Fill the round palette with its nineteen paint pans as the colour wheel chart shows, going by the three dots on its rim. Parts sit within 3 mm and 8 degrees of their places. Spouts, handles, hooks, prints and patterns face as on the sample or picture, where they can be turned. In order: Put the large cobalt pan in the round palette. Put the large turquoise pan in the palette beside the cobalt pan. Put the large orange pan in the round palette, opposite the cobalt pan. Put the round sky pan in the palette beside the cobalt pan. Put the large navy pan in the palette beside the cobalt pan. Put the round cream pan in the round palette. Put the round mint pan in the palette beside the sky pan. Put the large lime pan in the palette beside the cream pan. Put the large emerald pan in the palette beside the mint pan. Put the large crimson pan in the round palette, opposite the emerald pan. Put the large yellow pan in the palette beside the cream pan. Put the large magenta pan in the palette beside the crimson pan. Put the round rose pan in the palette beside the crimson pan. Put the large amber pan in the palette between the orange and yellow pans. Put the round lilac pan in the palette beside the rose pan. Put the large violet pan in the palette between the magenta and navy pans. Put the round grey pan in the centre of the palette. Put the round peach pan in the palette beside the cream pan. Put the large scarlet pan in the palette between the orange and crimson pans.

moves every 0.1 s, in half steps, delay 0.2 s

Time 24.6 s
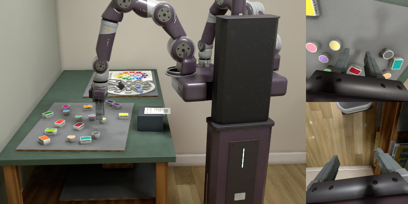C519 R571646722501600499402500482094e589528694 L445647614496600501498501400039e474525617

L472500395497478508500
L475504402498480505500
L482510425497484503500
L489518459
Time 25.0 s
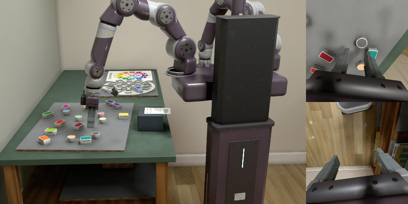C519 R571646721501600499402500482094e589528694 L438647592489599499514501401039e474528604

L496516484498496501500
L500508496
hold
hold
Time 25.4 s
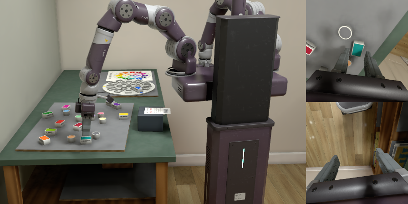C519 R571646721501600500402501482094e589528694 L435651581488599498522500402039e473532598

L502508499500504500500
L500520500500508500500
L500524500
L502522499
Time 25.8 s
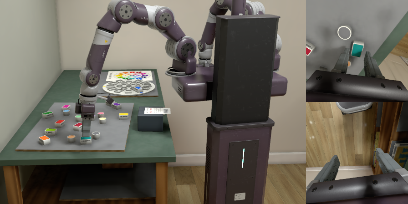C519 R571646721501600500402500482094e589528694 L435652581488599498521500402039e473533597

L502516499
L502506499
L502500499
hold
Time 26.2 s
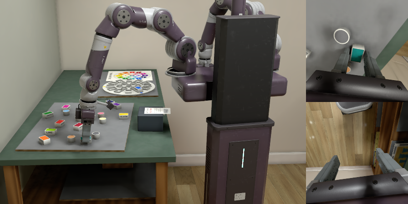C519 R571646721501600500402501482094e589528694 L435657581488599498519500402039e471537596

L502498499500500500485
hold
hold
hold
